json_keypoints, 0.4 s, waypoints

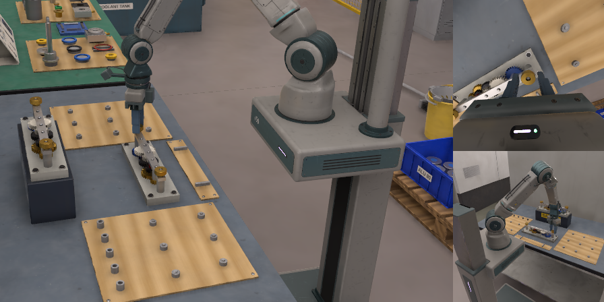R 489 -169 81, 0 0 -100, -37 -93 0, 40. Base. Camera 768 1485 870, -28 -84 -46, -96 29 5
{"arm": {"points": [489.0, -169.3, 201.3, 500.0, -141.5, 81.3, 477.9, -197.1, 81.3]}, "base": [0.0, 0.0, 0.000]}

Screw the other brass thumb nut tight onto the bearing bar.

{"arm": {"points": [489.0, -170.5, 201.3, 498.3, -141.0, 81.5, 479.9, -197.9, 81.0]}, "base": [0.0, 0.0, -0.001]}
